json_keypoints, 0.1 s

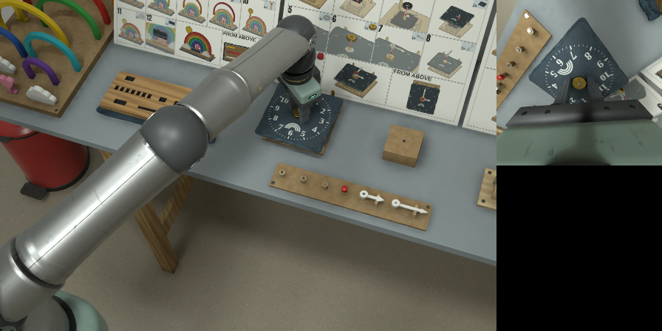R 668 -273 71, 0 0 -100, 64 77 0, 31. Camera -97 -570 1150, 47 27 -84, 37 -93 -9
{"arm": {"points": [667.9, -272.2, 191.0, 651.7, -292.6, 71.1, 684.2, -253.1, 70.9]}}

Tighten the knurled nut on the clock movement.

{"arm": {"points": [667.8, -272.6, 191.2, 651.7, -293.0, 71.3, 684.0, -253.3, 71.1]}}
